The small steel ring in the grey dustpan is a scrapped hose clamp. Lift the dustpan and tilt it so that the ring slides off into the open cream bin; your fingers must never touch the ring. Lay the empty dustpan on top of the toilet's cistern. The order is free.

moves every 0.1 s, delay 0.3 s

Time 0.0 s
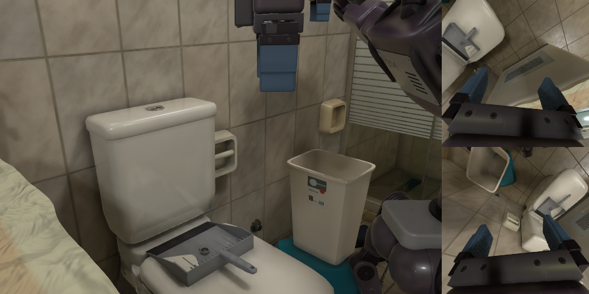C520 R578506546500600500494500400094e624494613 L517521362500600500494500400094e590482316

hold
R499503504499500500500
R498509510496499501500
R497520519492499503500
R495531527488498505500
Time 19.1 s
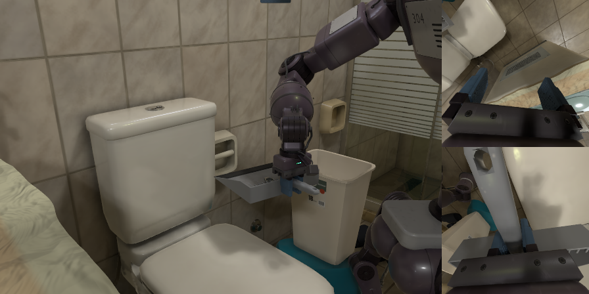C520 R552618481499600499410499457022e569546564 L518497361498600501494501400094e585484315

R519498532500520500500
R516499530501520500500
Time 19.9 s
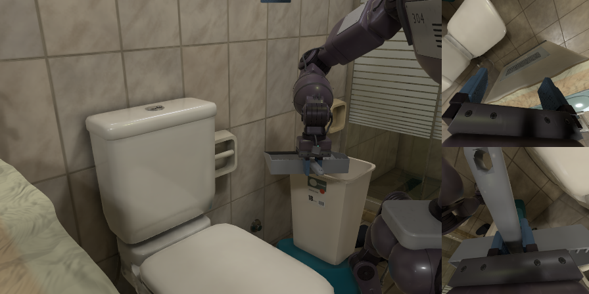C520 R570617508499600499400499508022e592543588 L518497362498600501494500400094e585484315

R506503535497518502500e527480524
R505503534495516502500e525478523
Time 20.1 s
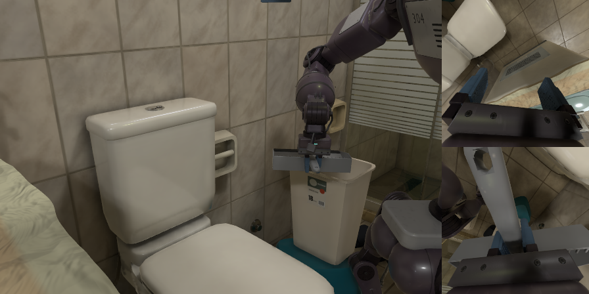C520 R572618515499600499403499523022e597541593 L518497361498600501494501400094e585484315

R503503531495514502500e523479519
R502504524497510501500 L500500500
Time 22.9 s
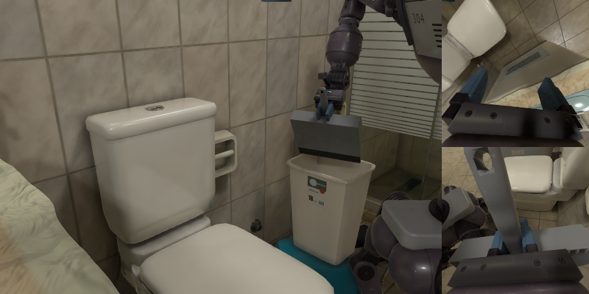C520 R590585558456558431415500553022e633479613 L519497361498600501494500400094e585484315

hold
hold
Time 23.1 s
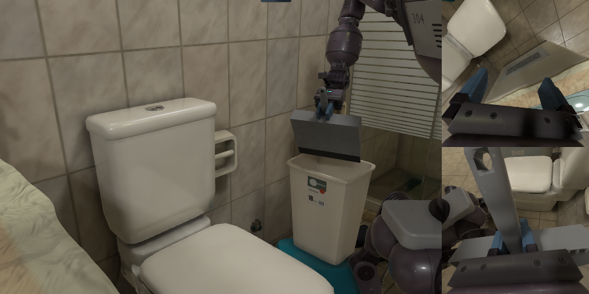C520 R590585558456558431415500553022e633479613 L518497362498600501494500400094e585484315

R500500500
R500500500500499500500
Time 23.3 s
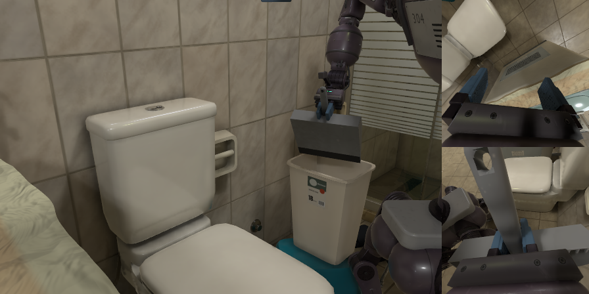C520 R590585558456558431415500553022e633479613 L518497362498600501494500400094e585484315

Re495499501
R500500499
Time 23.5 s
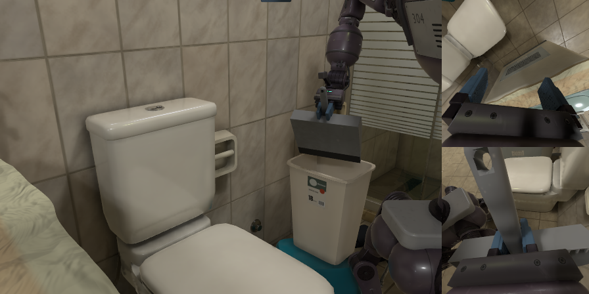C520 R590585558456558431415500553022e633479613 L518497361498600501494500400094e585484315

R499499499
Re496500500
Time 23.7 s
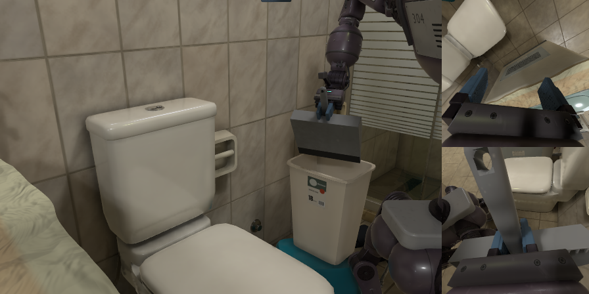C520 R590586558457558431415500553022e633479613 L519497361498600501494500400094e585484315

hold
hold
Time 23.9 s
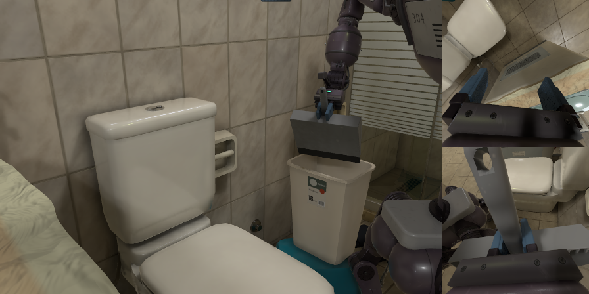C520 R590585558457558431415500553022e632479613 L518497361498600501494500400094e585484315

Re495498501
hold
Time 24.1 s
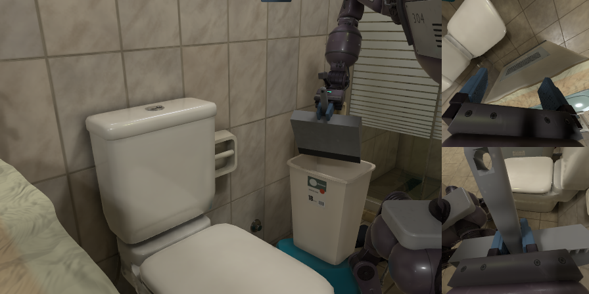C520 R590585558457557431415500553022e631479613 L518497361498600501494500400094e585484315

hold
hold
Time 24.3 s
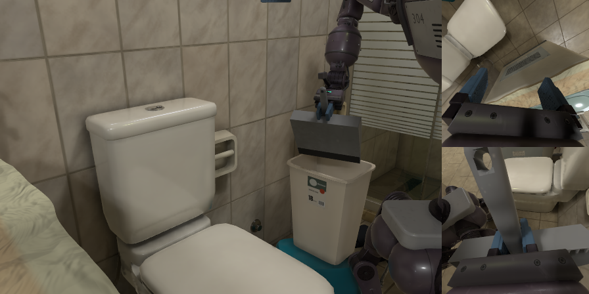C520 R590585558457558431415500553022e631479613 L519497361498600501494500400094e585484315

R500500500e496499500
Re495500499
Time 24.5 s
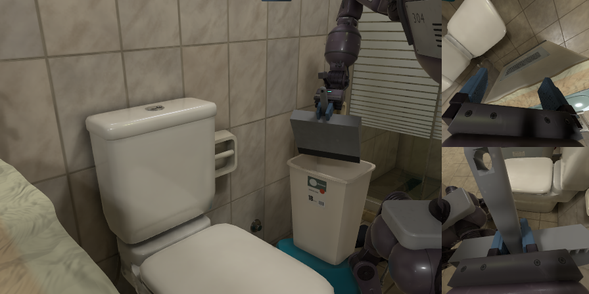C520 R590585558456557431415500553022e630479613 L518497361498600501494500400094e585484315

hold
Re495497500
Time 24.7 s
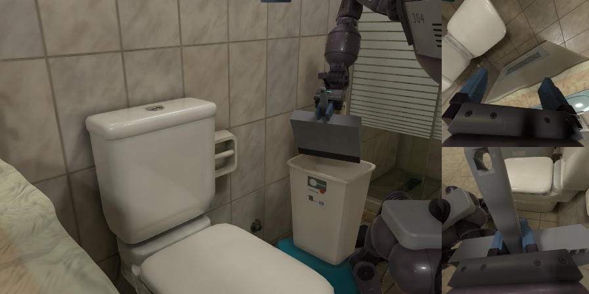C520 R590585558456558431415500553022e630479612 L519497361498600501494500400094e585484315

hold
R499499500500499500500
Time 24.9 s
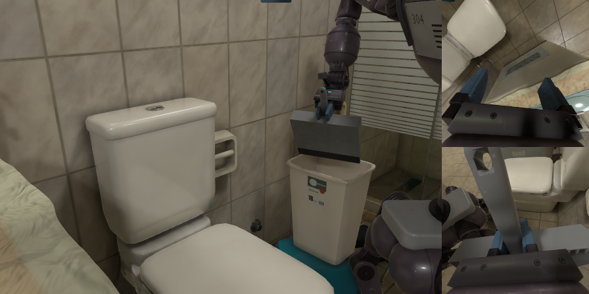C520 R589585558456557431415500553022e629478612 L518497361498600501494500400094e585484315

hold
Re495499499
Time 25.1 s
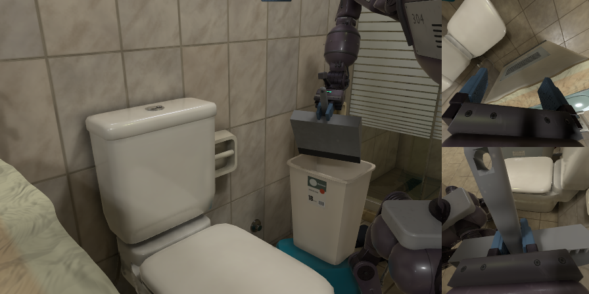C520 R590585558456557431416499553022e628478612 L519497361498600501494500400094e585484315

hold
R499499500501500500500
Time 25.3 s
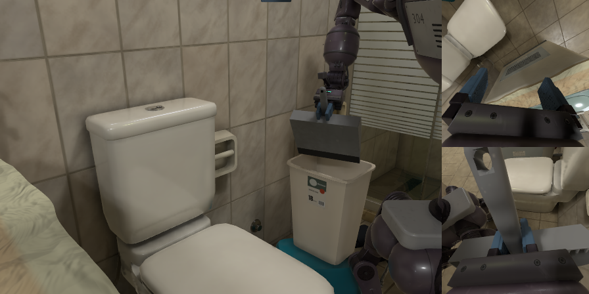C520 R589585558457557430415500553022e627478612 L518497362498600501494500400094e585484315

R497499498
R492495495502500499500
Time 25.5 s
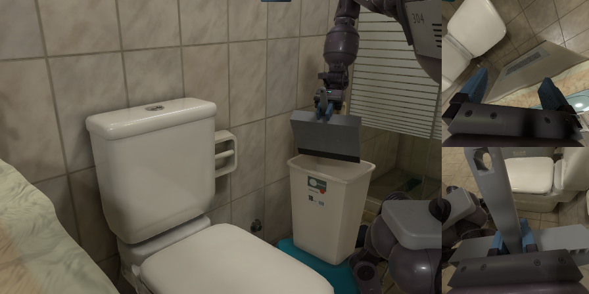C520 R589585558456557430415500553022e626478612 L519497361498600501494500400094e585484315

R483489490504501498500
R476484486506502497500
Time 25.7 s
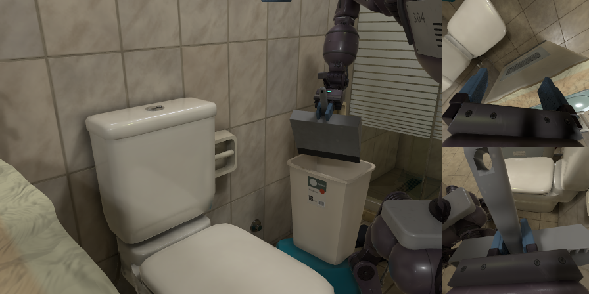C520 R589585558456558431415500553022e626478612 L518497362498600501494500400094e585484316

R470482484508502496500
R469482484510502495500
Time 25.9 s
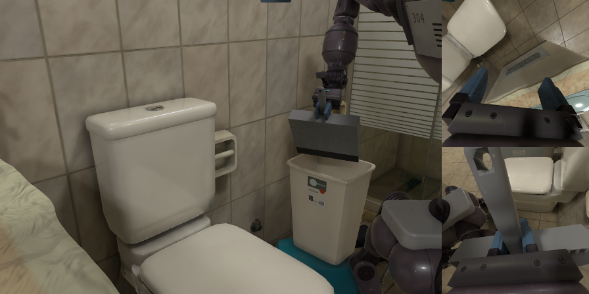C520 R586583556457560432416500554022e627476612 L518497362498600501494500400094e585484315

R472484486510502495500
R481489490506501496500
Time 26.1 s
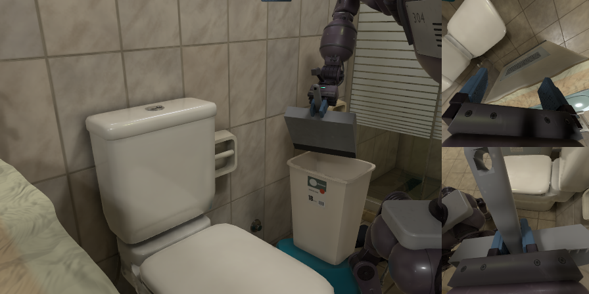C520 R580580553458564436416500555022e627474611 L518497361498600501494500400094e585484316

R489494495503500498500
R493496498503501499500
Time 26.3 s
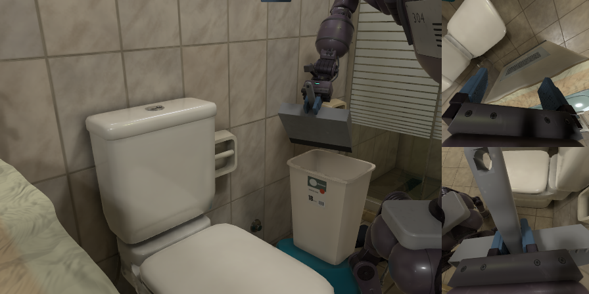C520 R574577549460571442417499556022e627473611 L518497362498600501494500400094e585484316

R493496497503501499500
R493497497503501498500e489496498 Le500500499
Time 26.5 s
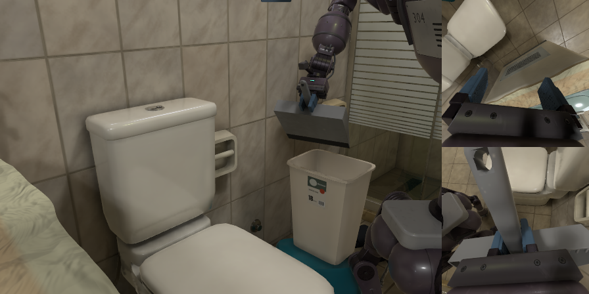C520 R571575548461572443417499556022e626473611 L518497362498600501494500400094e585484316

R493498497503500498500e486493496
R493498499504501498500
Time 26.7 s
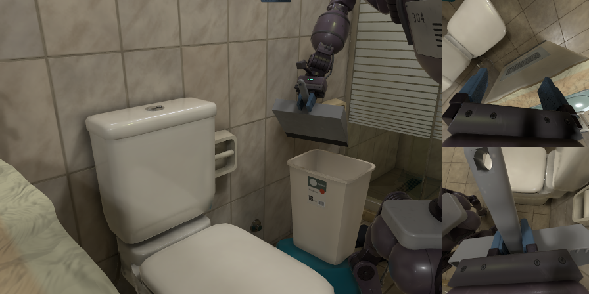C520 R570574548460574445418498557022e625473611 L518497361498600501494500400094e585484315

R493497498504501498500
R492495498504500498500
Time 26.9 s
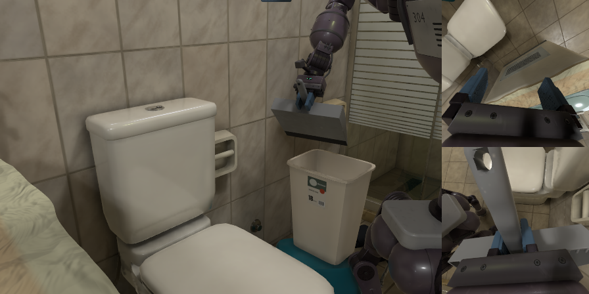C520 R569574547461574446418499557022e623472610 L519497361498600501494500400094e585484316

R495495497503500497500e496497498
R496496497503500497500e500502500
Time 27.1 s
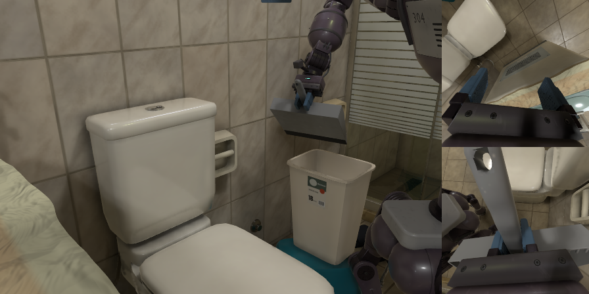C520 R567574547461576448419499558022e621470610 L518497362498600501494500400094e585484316

R495495496503500497500e504504501
R492491494e501500500
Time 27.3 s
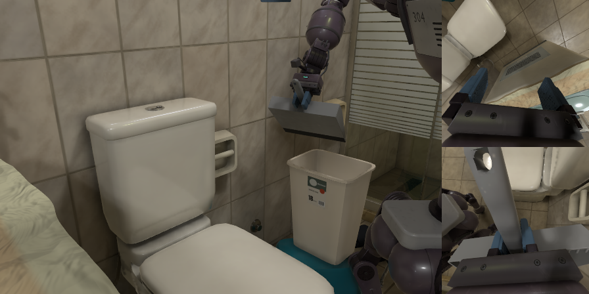C520 R566573546462578449419498558022e618469609 L519496361497600501494500400094e586484316

R487491492505501497500e489499498
R474488489511503493500e474500495
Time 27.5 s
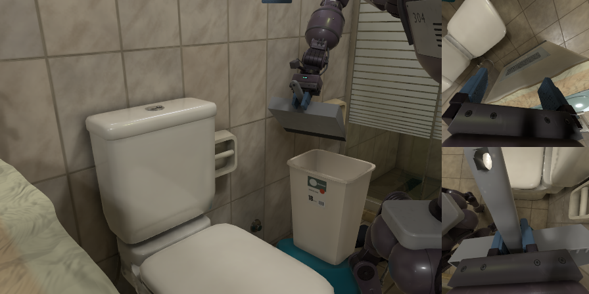C520 R565573546464579451419499559022e619470609 L518497362498600501494500400094e585484315

R462485484515503490500e462501493
R459483482516504489500e456500488
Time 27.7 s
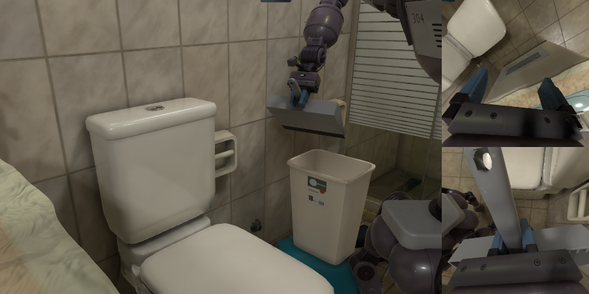C520 R561570544466582455419499559022e617470609 L519497361498600500494500400094e585484315

R459483484516504490500e449497481
R458484485515504490500e444490473
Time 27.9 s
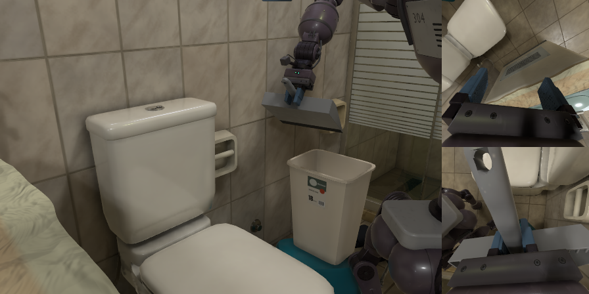C520 R555568542471588463420499561022e610470608 L518497362498600501494500400094e585484315

R456486484515504489500
R452488484515504488500
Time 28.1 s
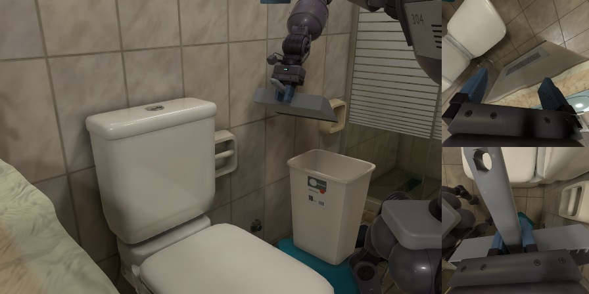C520 R544564538478595476423498563022e600469604 L519497362498600500494500400094e585484316

R451487483514504489500
R452487483513505491500
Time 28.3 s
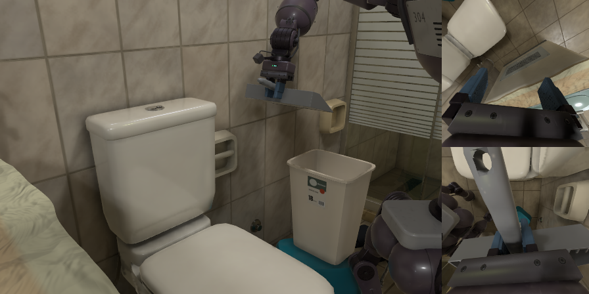C520 R538562535484597484424498565022e588467598 L519497361498600501494500400094e585484316

R451489482510505493500e457497458
R448492482506504495500e463501461
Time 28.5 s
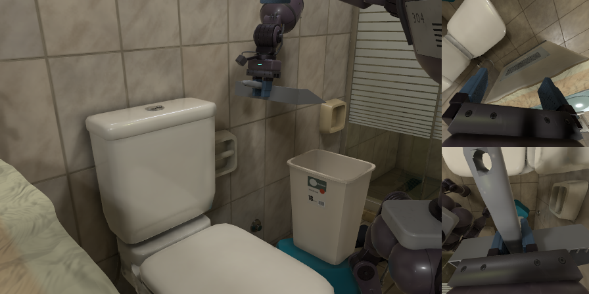C520 R525558531494600496427498568022e576466590 L518497362498600500494500400094e585484316

R447494483502504498500e469505465
R447495483501504500500
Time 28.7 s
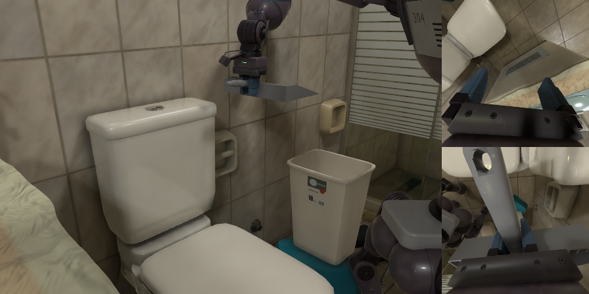C520 R517557528498600501429498570022e567465581 L519497361498600500494500400094e585484316

R447496483501503500500
R447498483501503500500
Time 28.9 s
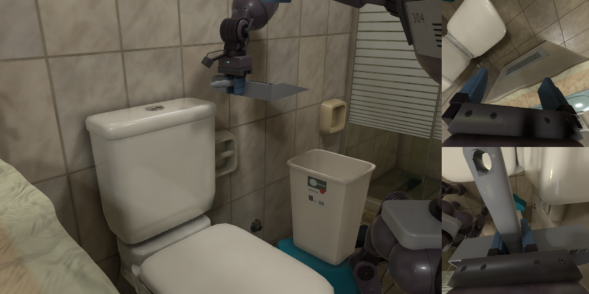C520 R506556525500600503431498572022e560466574 L518497361498600501494500400094e585484315

R446502484500503500500
R446504485
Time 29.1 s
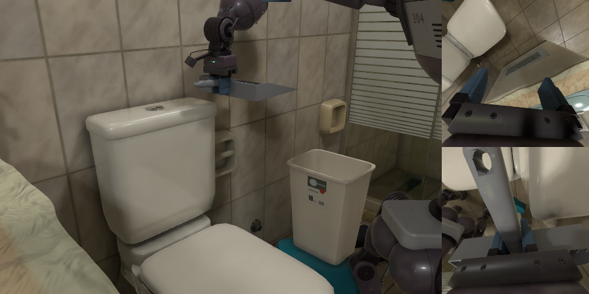C520 R495554522500600503432498574022e555469567 L519497361498600500494500400094e585484315

R449505486500502500500
R454505488
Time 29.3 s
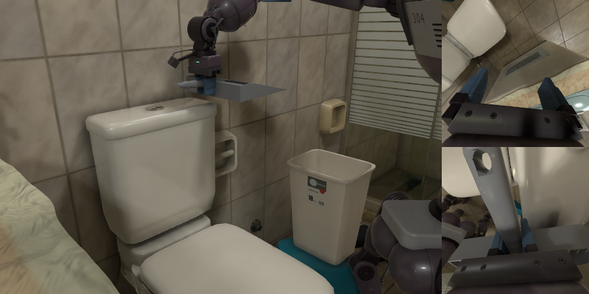C520 R484555518500600503434498575022e549473559 L518497361498600501494500400094e585484315

R462506491
R473505495
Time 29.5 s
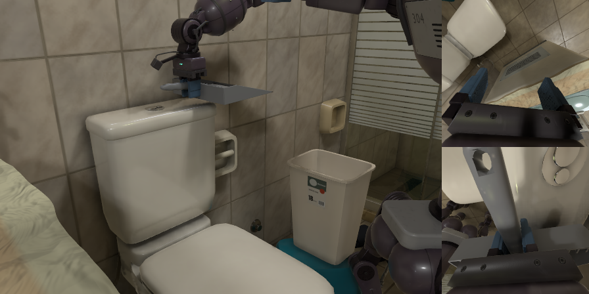C520 R473555515501600502435499576022e544479550 L518497362498600500494500400094e585484315

R485503497
hold
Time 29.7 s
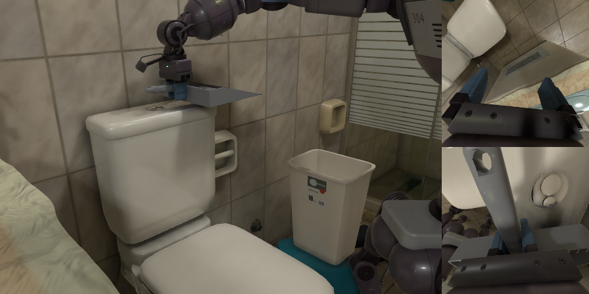C520 R464556513501600502435499576022e541485541 L518497361498600501494500400094e585484315

hold
hold
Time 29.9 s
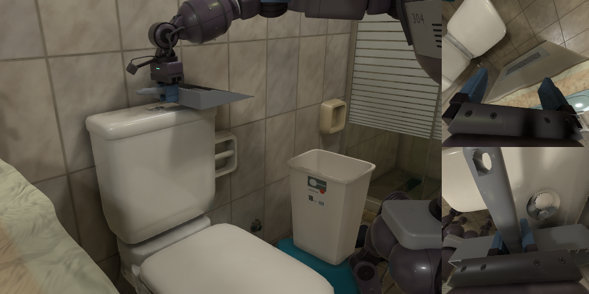C520 R461557512500600502435498576022e540489536 L518497361498600501494500400094e585484316

R500500501
hold
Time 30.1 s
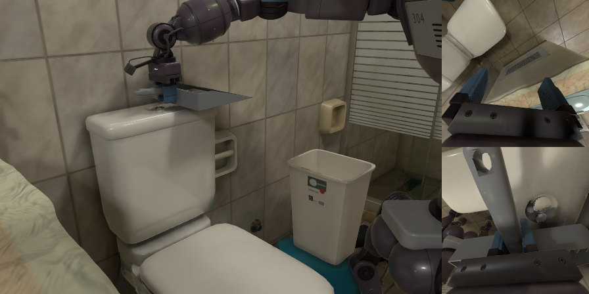C520 R460557512500600503435498576022e540489536 L518497361498600501494500400094e585484315

R500499500501500499500
hold
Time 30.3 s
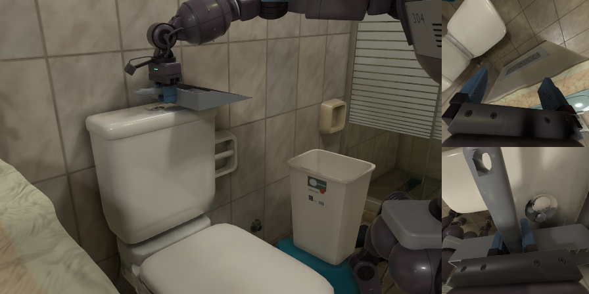C520 R460557512500600503435498576022e540489536 L518497361498600501494500400094e585484315

hold
R500502503500500500500
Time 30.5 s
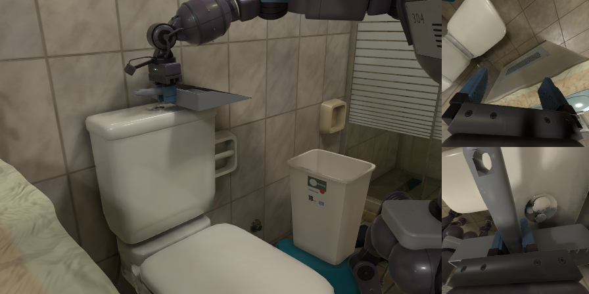C520 R460557512500600503435498576022e540489535 L518497362498600501494500400094e585484315

R500505504
R500508504500501501500
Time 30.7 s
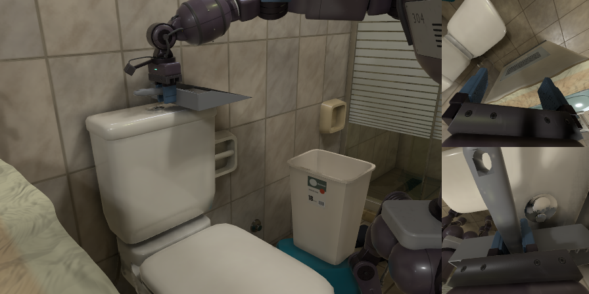C520 R460557512500600503435498576022e540489535 L518497361498600501494500400094e585484315

R500508502
R501507502
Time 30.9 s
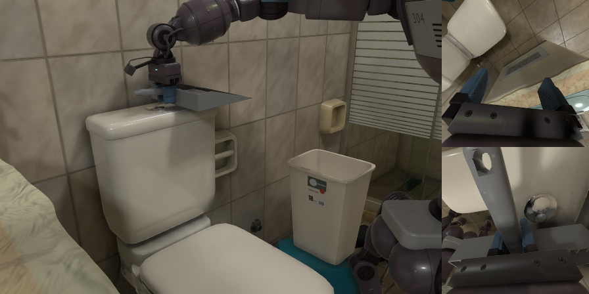C520 R460558513500600502435498576022e540490536 L518497362498600501494500400094e585484315

R501504501
hold
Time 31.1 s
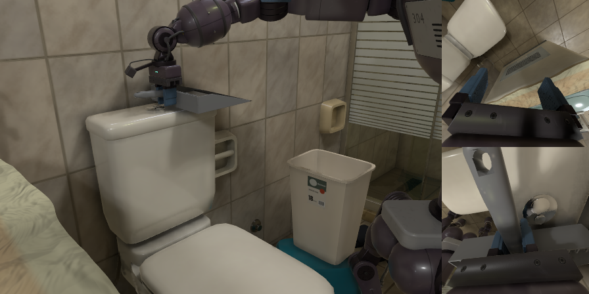C520 R460560514498600502436497577022e540491537 L518497361498600501494500400094e585484315

R500500500
hold
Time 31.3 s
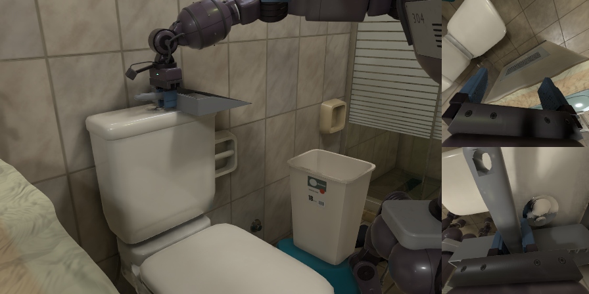C520 R460562514498600502436497577022e540491537 L518497362498600501494500400094e585484315

hold
R501499500500500500521
hold
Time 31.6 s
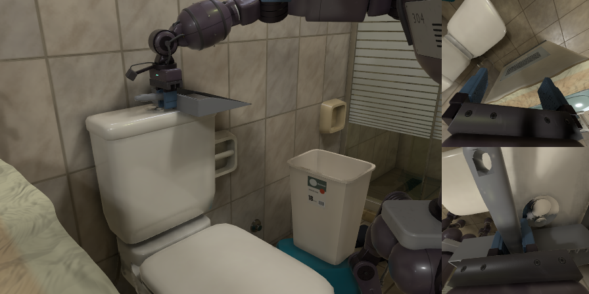C520 R460562514498600502436497577022e540492536 L518497361498600501494500400094e585484315

R500499500
R499498499
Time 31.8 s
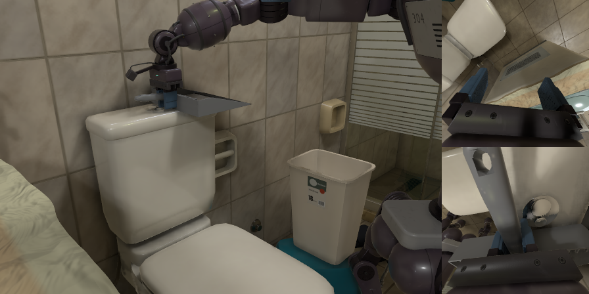C520 R460562514498600502436497577022e540491537 L518497361498600501494500400094e585484316

hold
hold
